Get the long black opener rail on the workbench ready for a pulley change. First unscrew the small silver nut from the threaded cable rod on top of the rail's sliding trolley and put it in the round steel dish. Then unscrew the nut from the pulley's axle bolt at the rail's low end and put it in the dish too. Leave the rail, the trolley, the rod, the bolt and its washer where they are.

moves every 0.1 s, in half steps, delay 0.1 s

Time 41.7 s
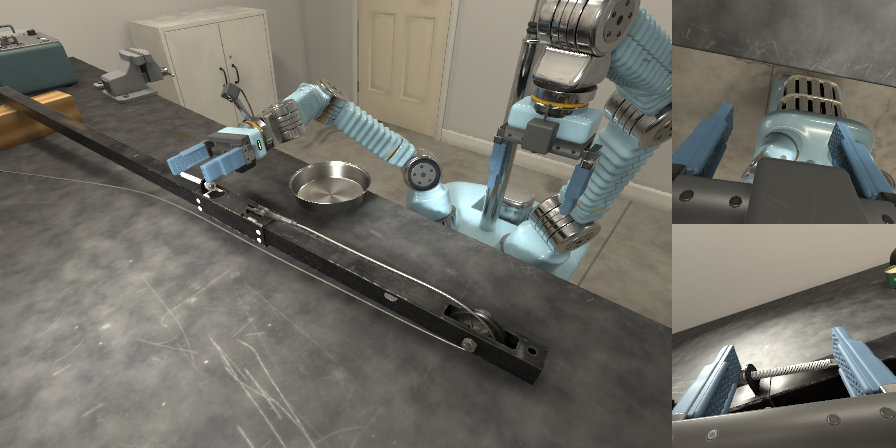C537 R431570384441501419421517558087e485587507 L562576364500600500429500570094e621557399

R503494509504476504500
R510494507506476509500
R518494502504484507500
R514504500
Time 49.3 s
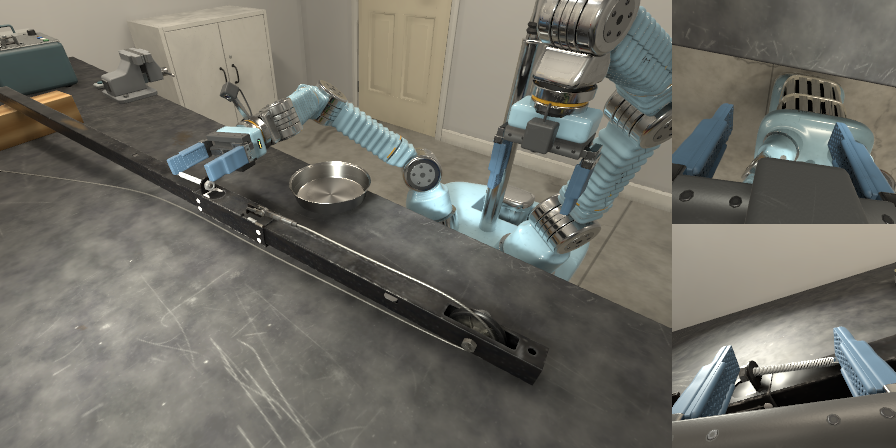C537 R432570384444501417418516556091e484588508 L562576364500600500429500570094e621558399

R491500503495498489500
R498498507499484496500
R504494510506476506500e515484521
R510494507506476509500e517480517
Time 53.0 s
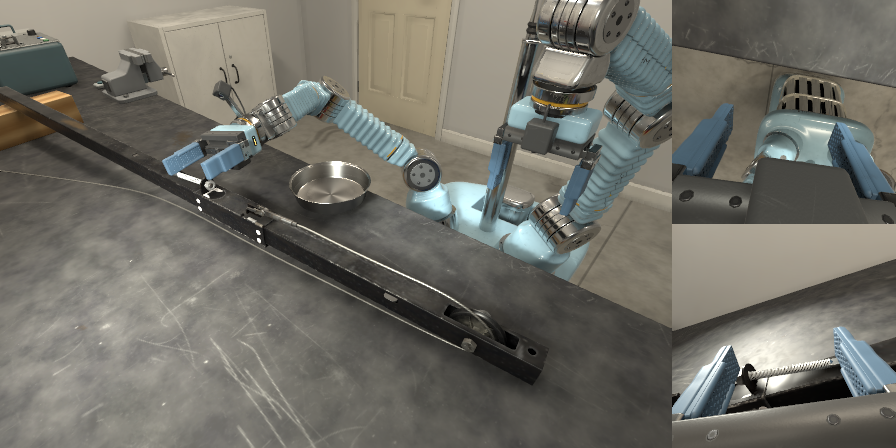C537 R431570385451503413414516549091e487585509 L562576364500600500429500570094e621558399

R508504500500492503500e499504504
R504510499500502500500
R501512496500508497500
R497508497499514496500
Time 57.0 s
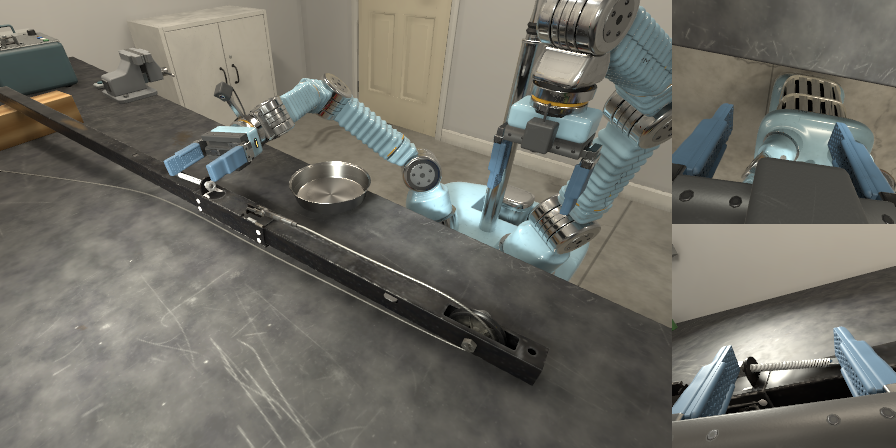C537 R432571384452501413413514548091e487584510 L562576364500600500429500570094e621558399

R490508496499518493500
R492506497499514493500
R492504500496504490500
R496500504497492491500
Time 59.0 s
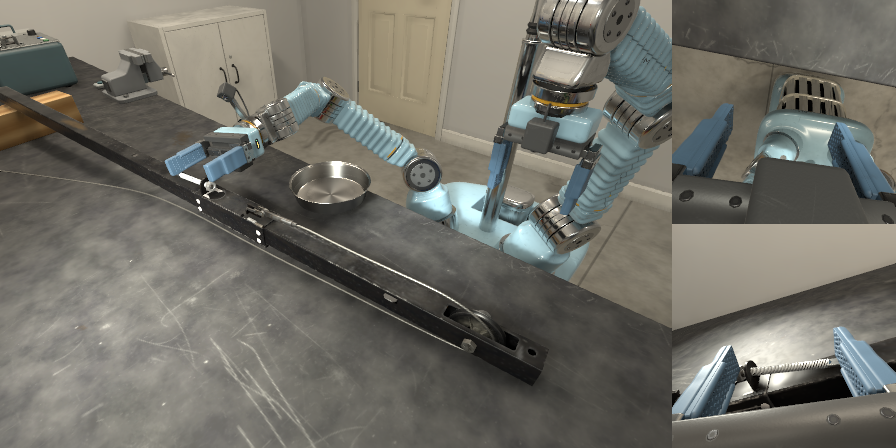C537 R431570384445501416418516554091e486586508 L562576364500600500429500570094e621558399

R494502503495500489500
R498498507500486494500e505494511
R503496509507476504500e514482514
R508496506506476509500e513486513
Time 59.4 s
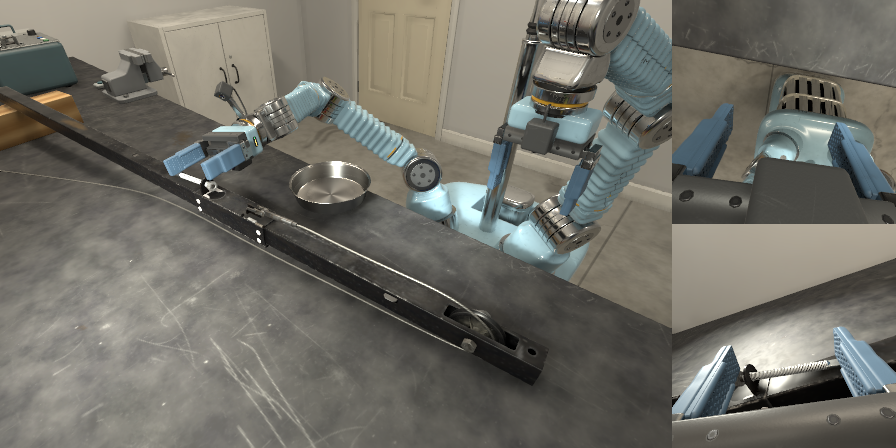C537 R431570384451502413414517549091e487585509 L562576364500600500429500570094e621558399

R514496503501480507500e506496509
R511504500500492503500e500500503
R504510499500502500500
R501510496501508499500
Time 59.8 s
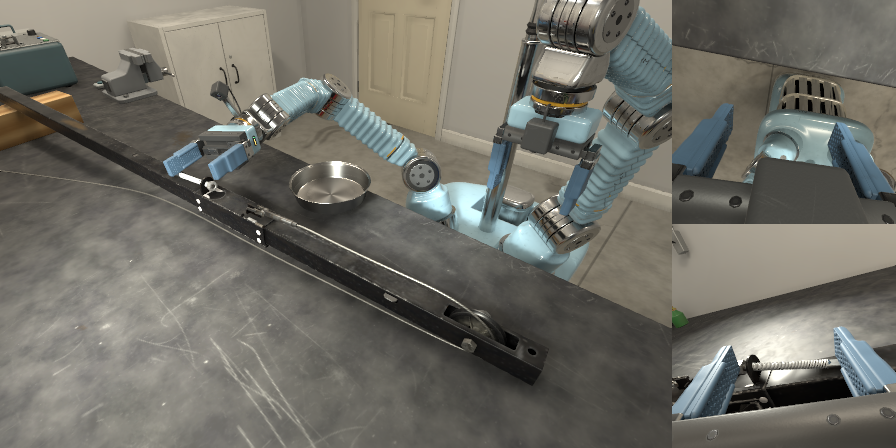C537 R432571385458501409410513542091e487585510 L562576364500600500429500570094e621558399

R497508497499512496500e490512493
R494506497499516493500e487514490
R492504497496518490500
R492506497497518491500
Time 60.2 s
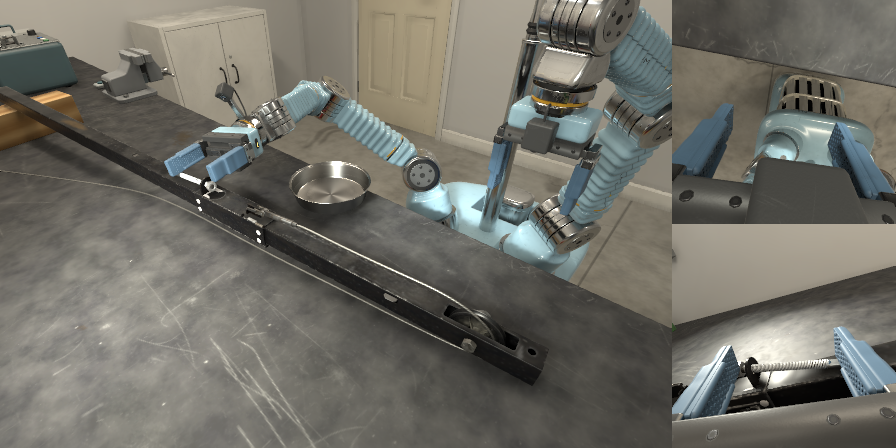C537 R432571384451501413414514549091e486586510 L562576364500600500429500570094e621558399

R490506496499516496500
R490504498499508493500
R493502501496500490500
R498498507500486494500
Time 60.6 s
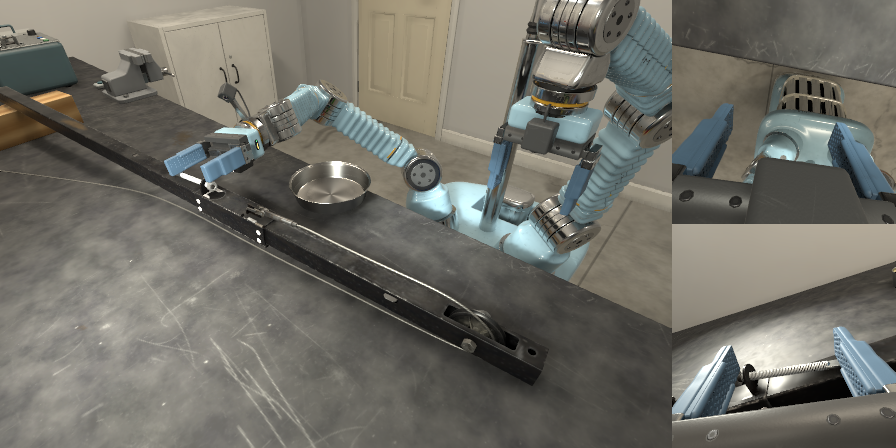C537 R431570384444501417418517555091e484588507 L562576364500600500429500570094e621558399

R504496510506476503500e522474514
R510496507507476507500e521478513
R514494503501480507500e508492509
R510502499500492503500e503496503
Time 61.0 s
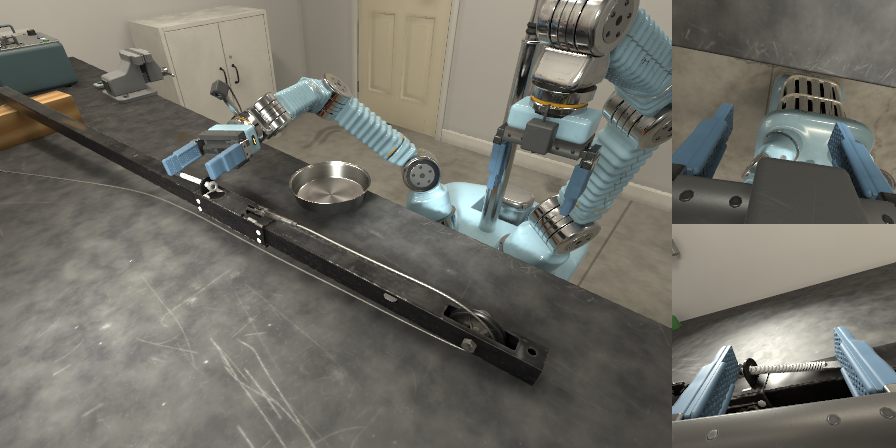C537 R432570385456503410411514544091e488584510 L562576364500600500429500570094e621558399

R503510500500502500500e501496499
R500510497500508497500e496504496
R497508497499512496500e486516494
R493506496497516494500
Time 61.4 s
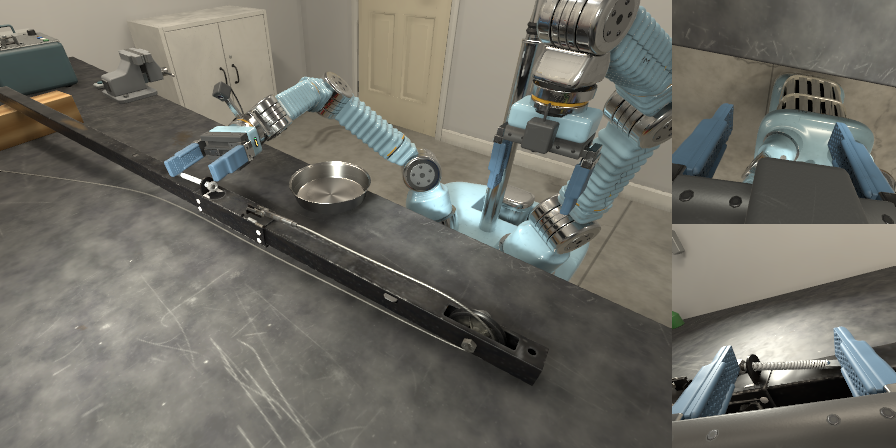C537 R432571384455502411411513544091e488583510 L562576364500600500429500570094e621558399

R492504497497518491500
R492506497499518493500
R492506497499516496500
R493504498496508493500
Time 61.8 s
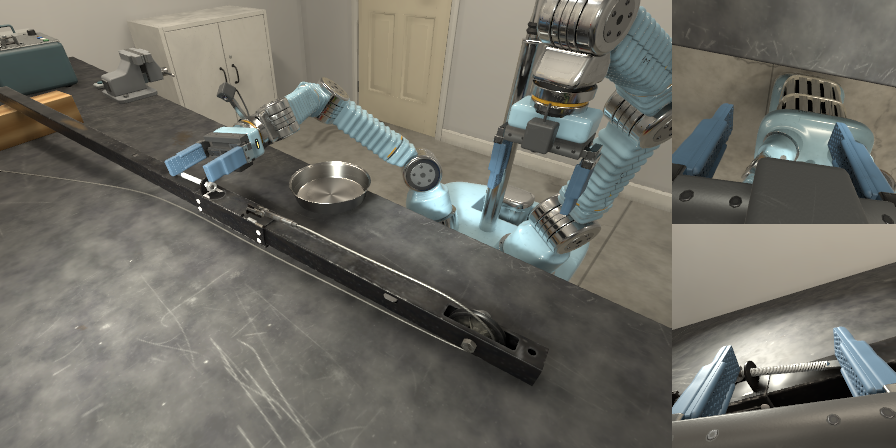C537 R431571384445501417418515555091e485587508 L562576364500600500429500570094e621558399

R494500503495500489500
R497498506500486494500
R503496509506476503500e522474514
R507496507507476507500e520478512
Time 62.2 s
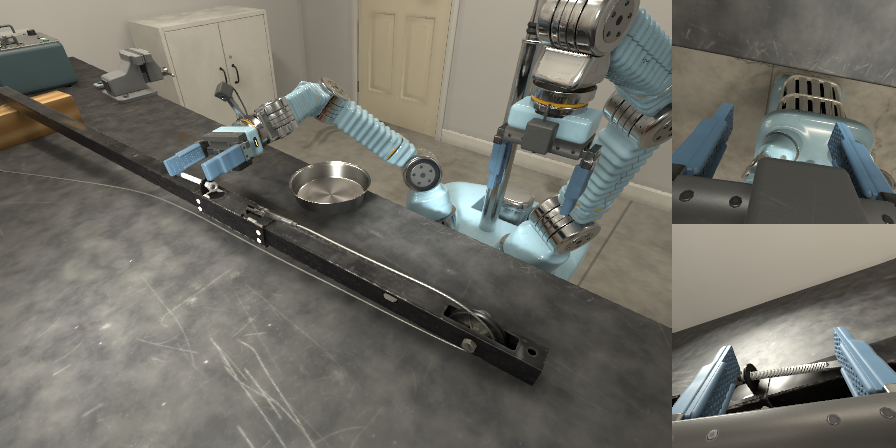C537 R431571384451502413414516548091e487585509 L562576364500600500429500570094e621558399

R513494504503480506500e510490507
R511494500500488506500
hold
hold
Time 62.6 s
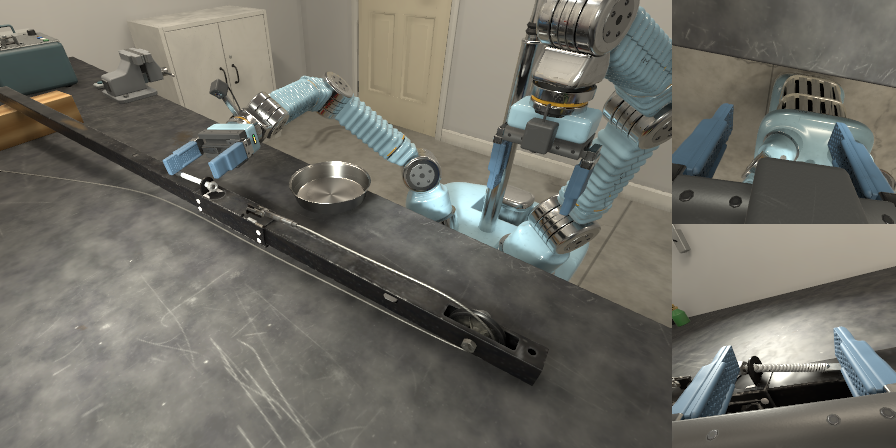C537 R432570385459502409409513541091e488583510 L562576364500600500429500570094e621558399

hold
R506504500500506497500e499500499
R509512497500514497500e493508498
R507510496499518499500e485516496
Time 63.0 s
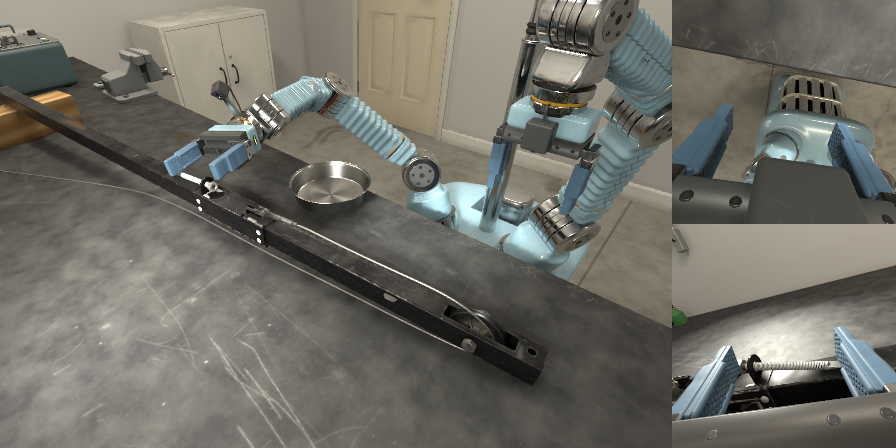C537 R433571384456502410411513544091e488584510 L562576364500600500429500570094e621558399

R499506496497518497500
R494504497497516494500
R493504498497516491500
R492504497497516491500
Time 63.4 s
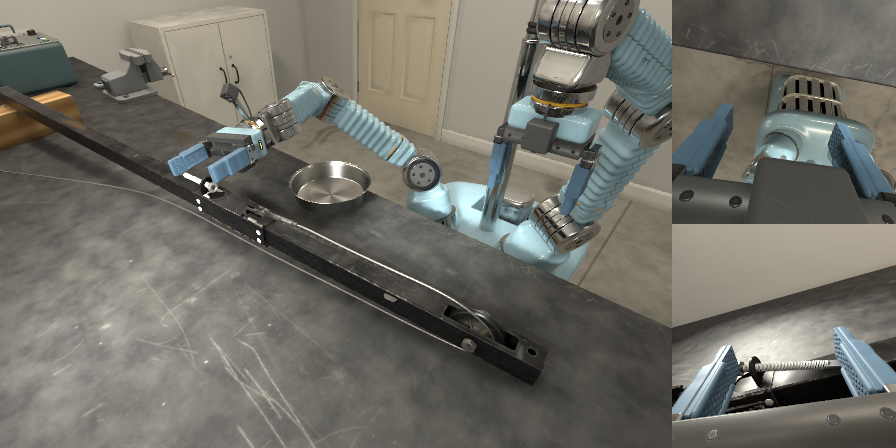C537 R433571384447501415416514552091e486586509 L562576364500600500429500570094e621557399

R489506497500516494500
R489506497500512494500
R492502500496506490500
R493498504496494493500
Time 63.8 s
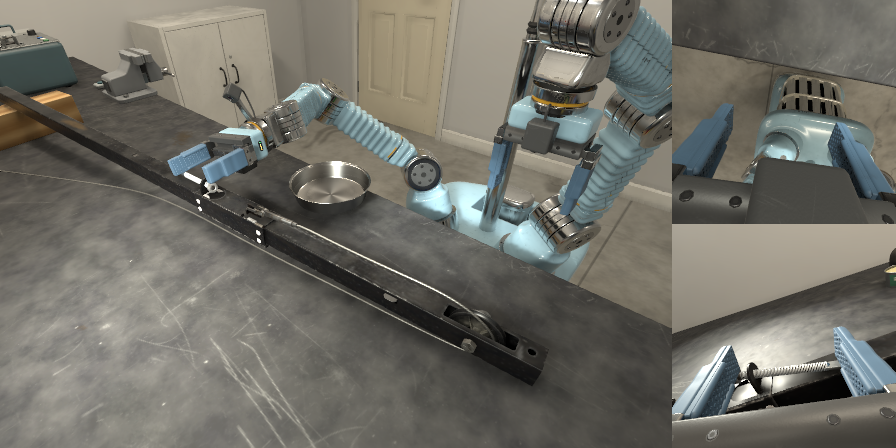C537 R432571383440501420421517559091e485586507 L562576364500600500429500570094e621557399

R498496507503480500500
R507494510507474507500
R517492506504480507500
R518496502501488504500
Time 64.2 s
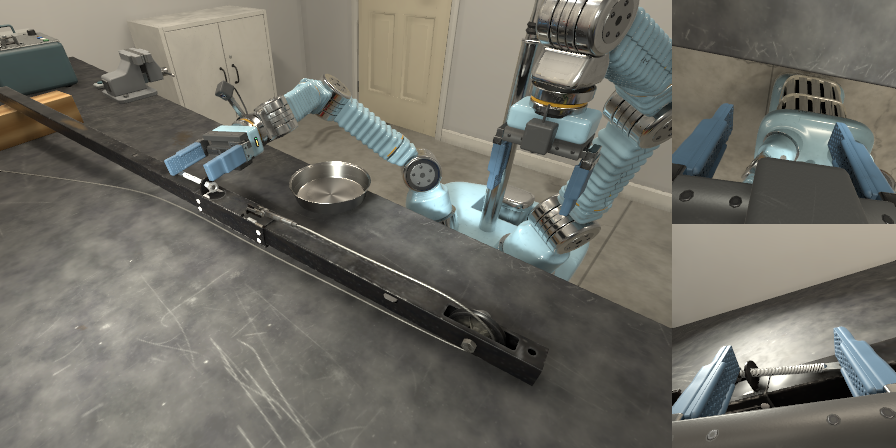C537 R432570384450502413415515550091e487584509 L562576364500600500429500570094e621558399

R511508497501496501500
R501514499500504500500
R497508497499510499500
R493506496499514496500
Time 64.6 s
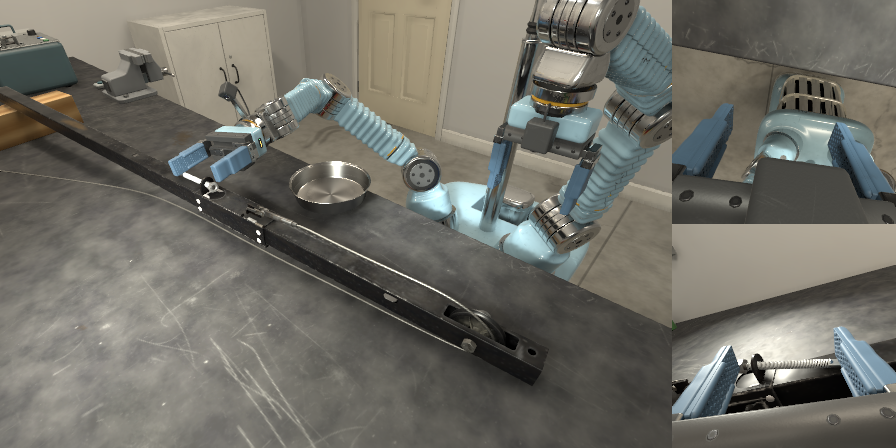C537 R434571384451501413414513549091e487584510 L562576364500600500429500570094e621557399

R492504497497516491500
R492504497497516491500
R490506496499516496500
R489506497499514496500
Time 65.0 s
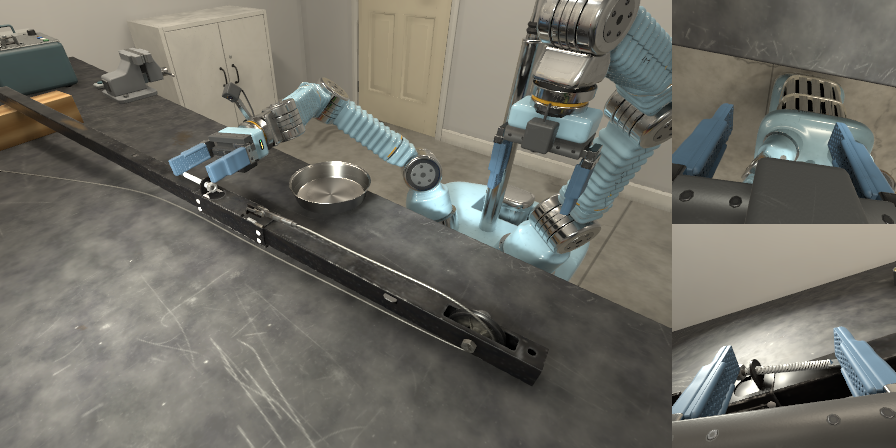C537 R433570383442501419420516557091e485587507 L562576364500600500429500570094e621557399

R490502501496506490500
R494498506497494491500e497506506
R498496507503480500500
R507494507507476507500
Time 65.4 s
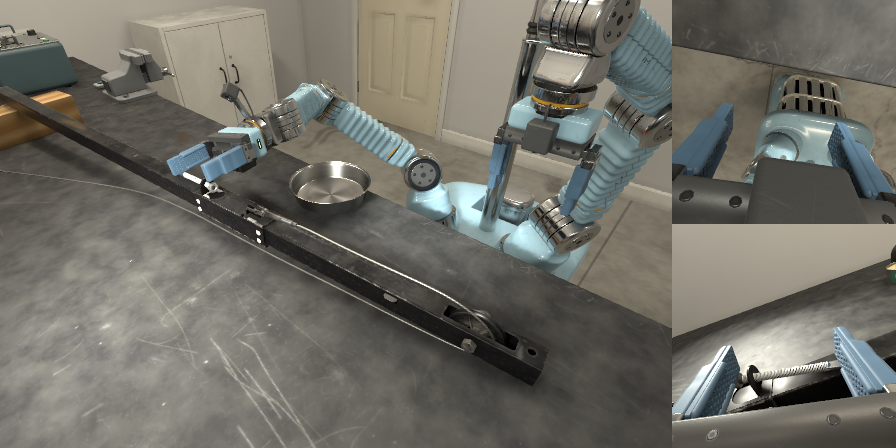C537 R432570384442502418420519557091e485587507 L562576364500600500429500570094e621558399

R515492504506480509500
R518498502503488506500
R510510499500496500500
R501514499499504499500
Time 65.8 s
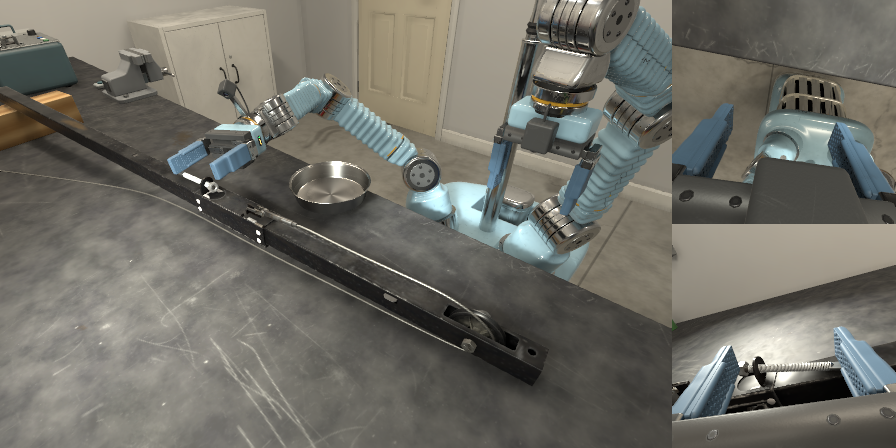C537 R434571384452502412413514548091e487585510 L562576364500600500429500570094e621558399

R497506497499510499500
R494506497499514496500
R492504497497516491500
R492504497497516491500
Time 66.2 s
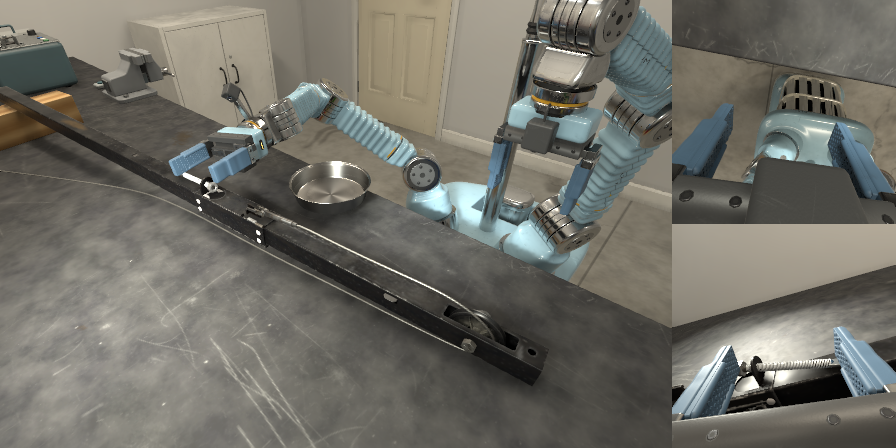C537 R433571384446501416416514553091e485587509 L562576364500600500429500570094e621558399

R490506496500516494500
R490506498499514496500
R490502501496506493500
R493498504497494491500
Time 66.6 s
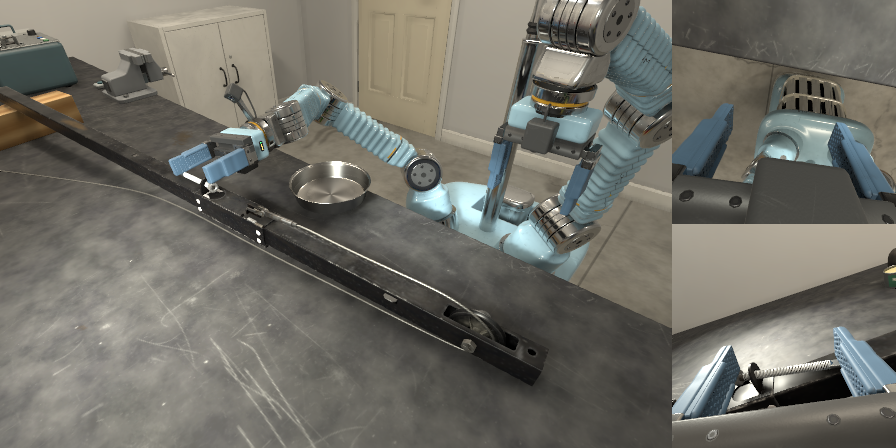C537 R432570383439501421422517560091e484588506 L562576364500600500429500570094e621558399

R498496507504480499500
R508494509506476506500e512488521
R517492506503480509500e508492517
R517494500503488506500e504496510
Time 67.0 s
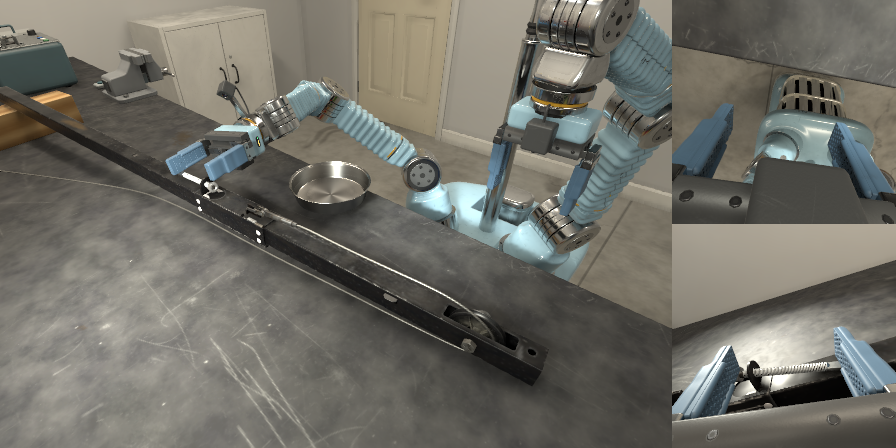C537 R432570384449502414415516551091e486586509 L562576364500600500429500570094e621558399

Re503496503
R504496501500498500500
hold
hold
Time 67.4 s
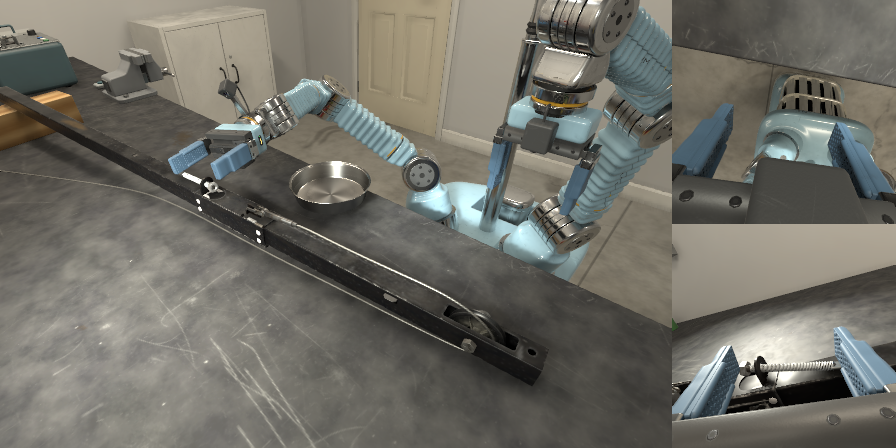C537 R434570384452502412413514547091e487585510 L562576364500600500429500570094e621558399

R503506497500504500503
R503514497500510500500
R500510497499512499500
R494506497500514497500
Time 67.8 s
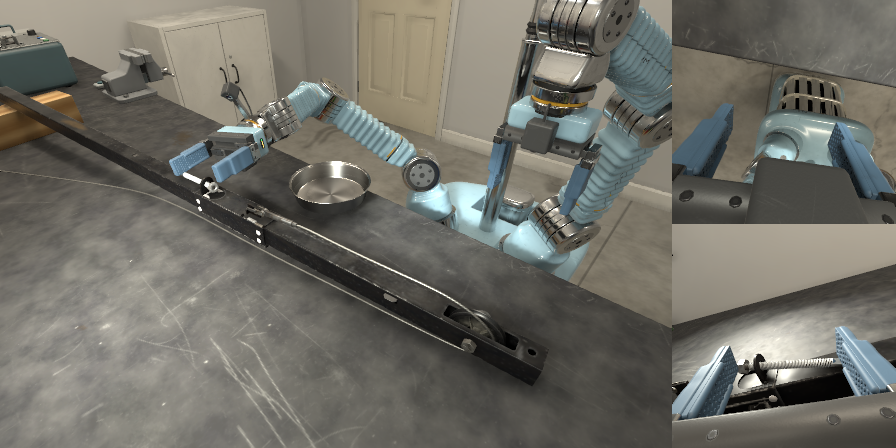C537 R434571384448501415415513552094e485587509 L562576364500600500429500570094e621557399

R492504497499514493500
R490504498497516491500
R489506497497516494500
R489506497500514497500
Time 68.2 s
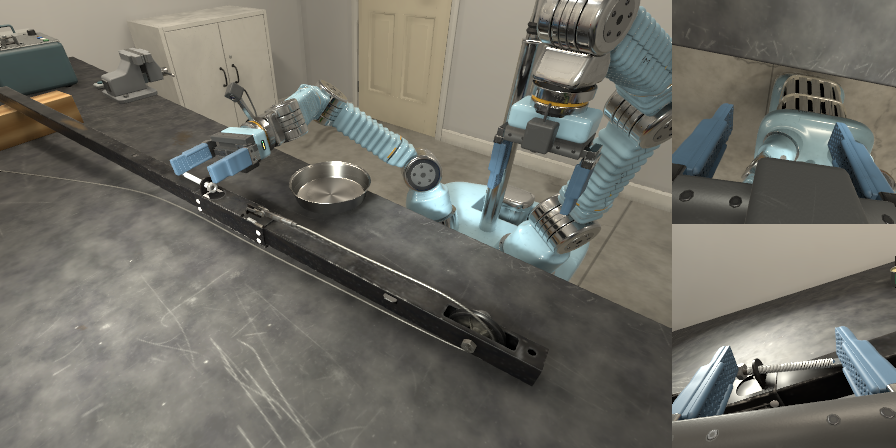C537 R433570383441501419420516558094e484588507 L562576364500600500429500570094e621558399

R490504498497508494500
R491500503496498490500
R497496506499484496500
R503494509506476506500
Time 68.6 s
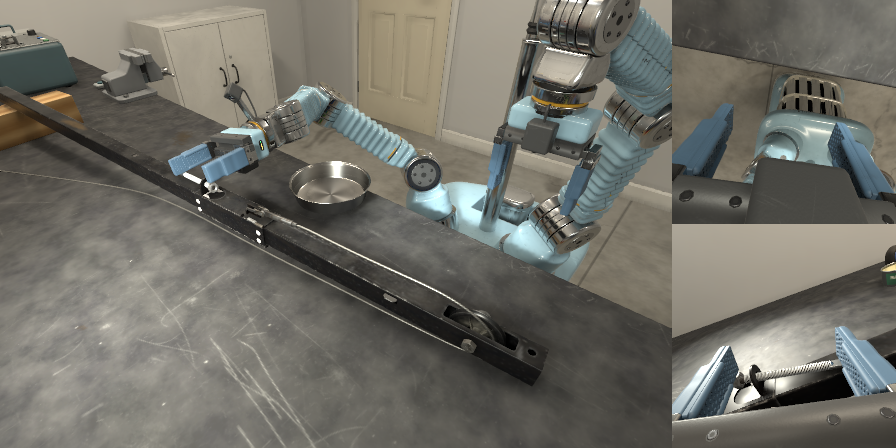C537 R432570383441502419421519558094e484588506 L562576364500600500429500570094e621558399

R513494507506478509500e510490521
R520494503504486507500e507494513
R516504499501496501500e496506504
R506512497500502500500
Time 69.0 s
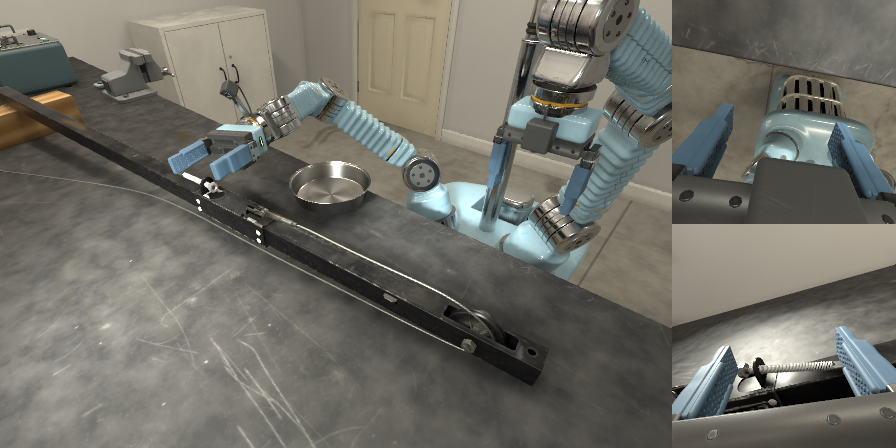C537 R434570384449502414415513550094e486587510 L562576364500600500429500570094e621558399

R499510499500508497500
R493506498500512497500
R492506497497514494500
R490504498496516493500
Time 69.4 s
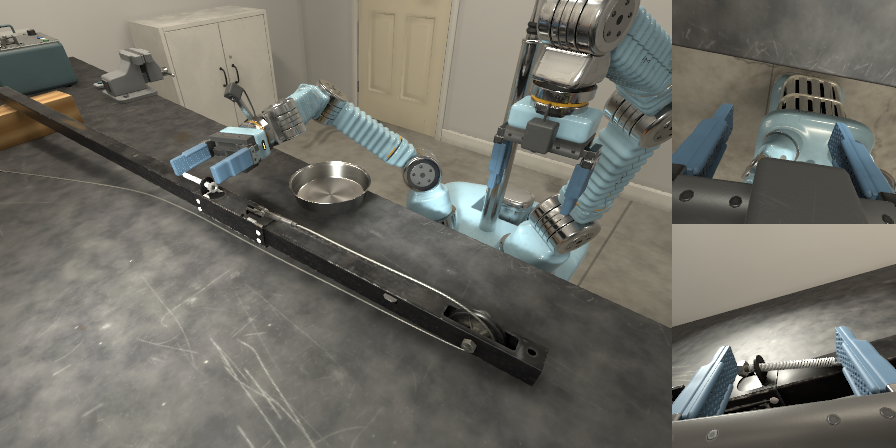C537 R434571383445501417417513555094e484588509 L562576364500600500429500570094e621557399

R489506497499516493500
R489506497500516494500
R489504500499508493500
R491500503494498491500
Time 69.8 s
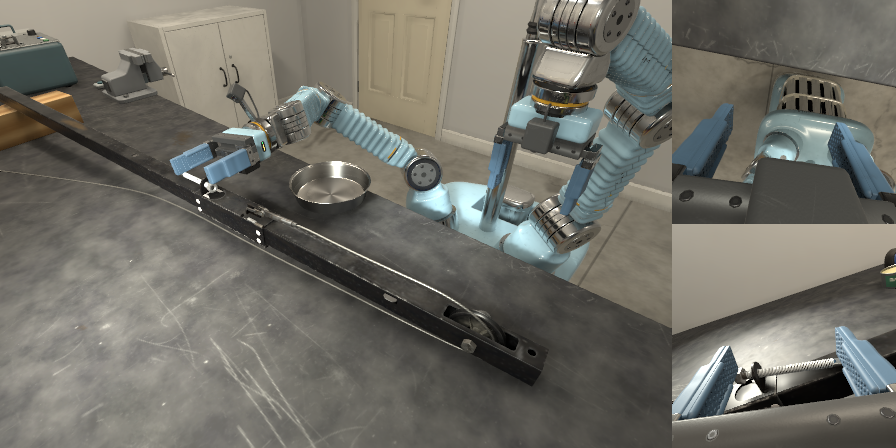C537 R433570383437501422423516562094e484588505 L562576364500600500429500570094e621558399

R496498507499484496500
R503494509504476504500e507494524
R511494509507478507500e510490521
R520494503504486507500
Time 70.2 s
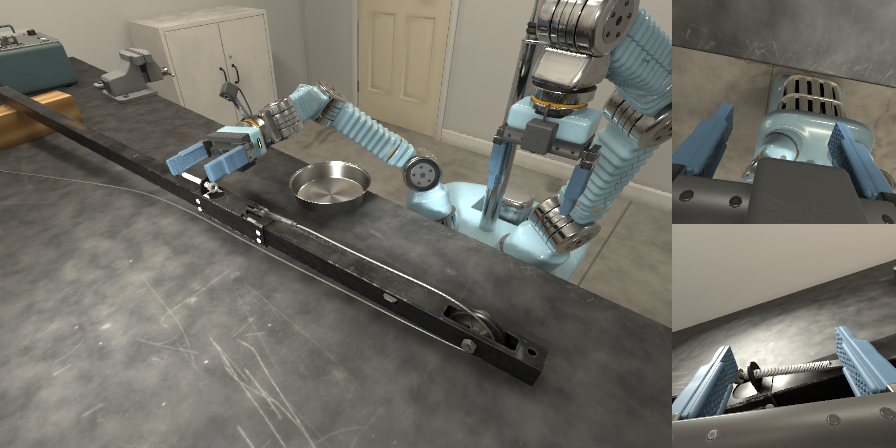C537 R432570384446502416417516554094e484588508 L562576364500600500429500570094e621558399

R516504499503496503500
R506512497500504500500
R497510497499508499500
R494506497499512496500
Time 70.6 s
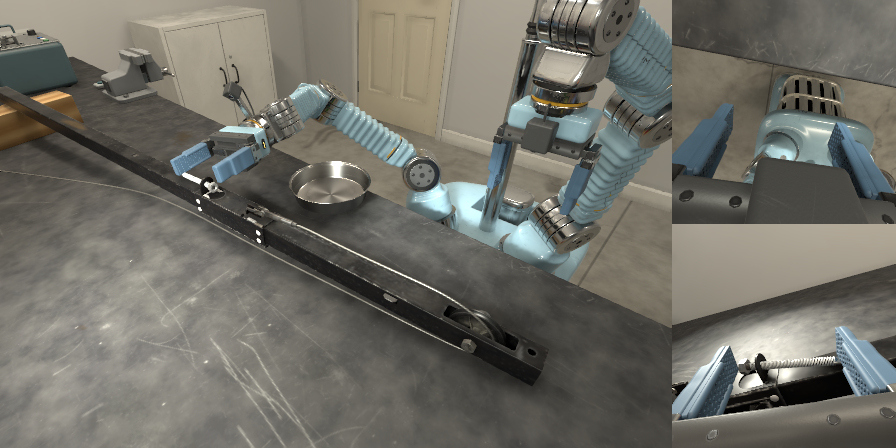C537 R435571384448501415416513552094e485588509 L562576364500600500429500570094e621558399

R492506497499514493500
R490504498497516491500
R489506497497516494500
R489506497499514496500
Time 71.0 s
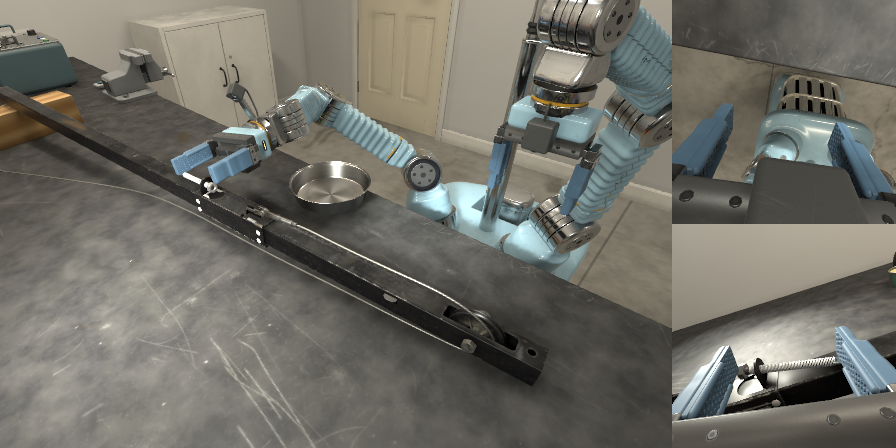C537 R433570383439501420422516560094e483589506 L562576364500600500429500570094e621558399

R489504500497508494500
R491502503496498490500
R496498507500486494500
R503494509506476503500e507494524
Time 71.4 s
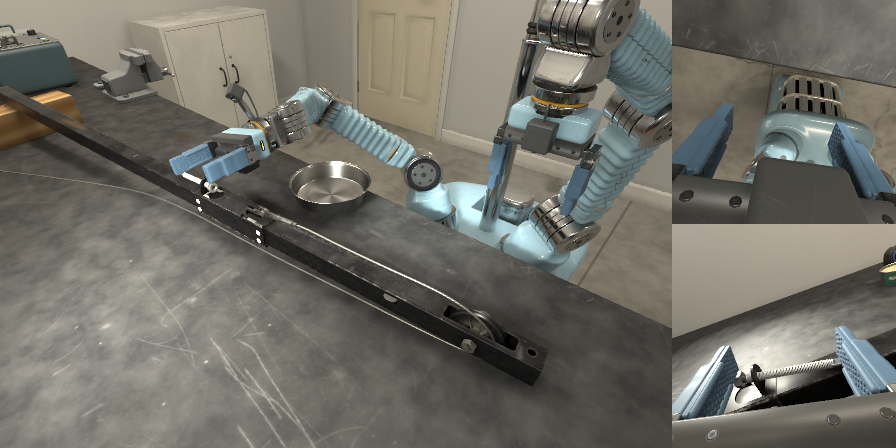C537 R433570383439501421423519560094e483589505 L562576364500600500429500570094e621558399

R510494507506478509500
R520492503504486507500
R518496499
R508498500501498501500
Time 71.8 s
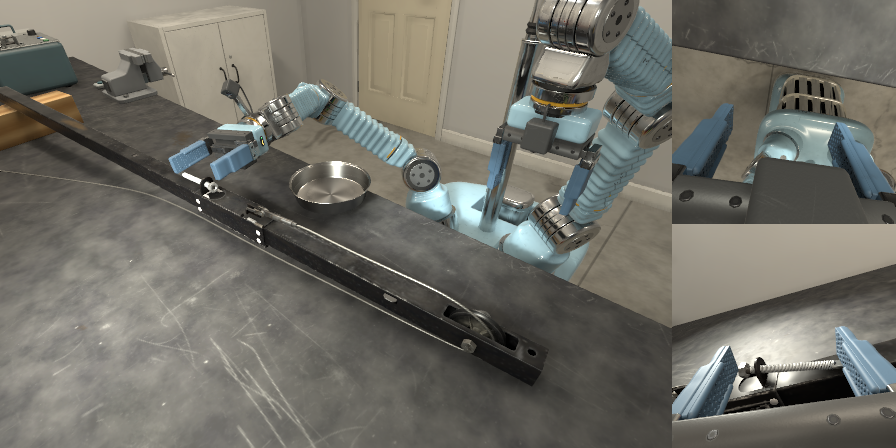C537 R435570384449502414415513551094e485587509 L562576364500600500429500570094e621558399

hold
hold
hold
R500504500499500499500
R496512499499502499500
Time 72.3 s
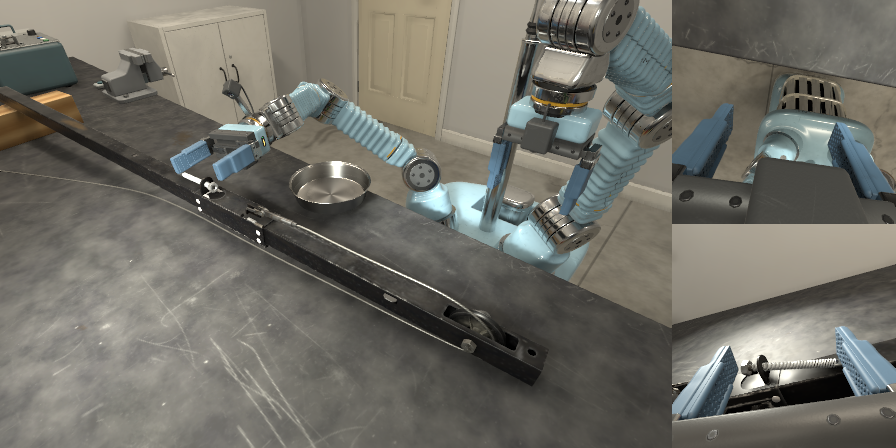C537 R435570384449502414415513551094e485588510 L562576364500600500429500570094e621558399

R493510498499506499500
R492506497500512497500
R489506497497514494500
R489504497496514493500
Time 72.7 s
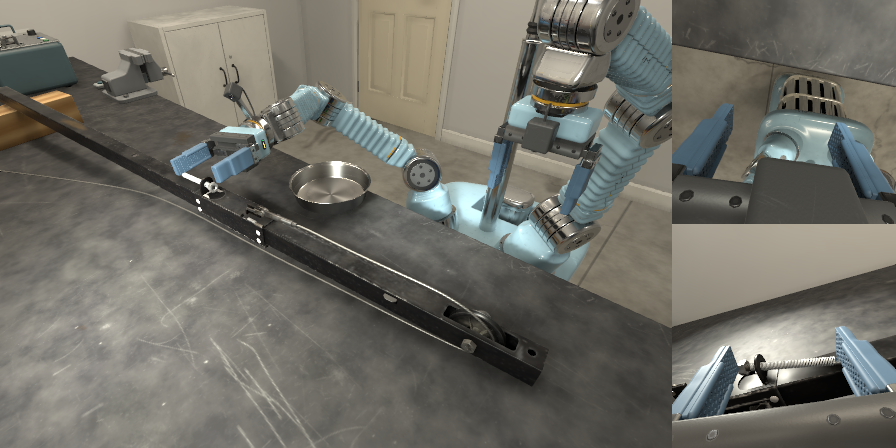C537 R434571384446501416417513554094e484589509 L562576364500600500429500570094e621558399

R489506497497514494500
R486506497500514494500
R489504500499508493500
R491500503496500490500
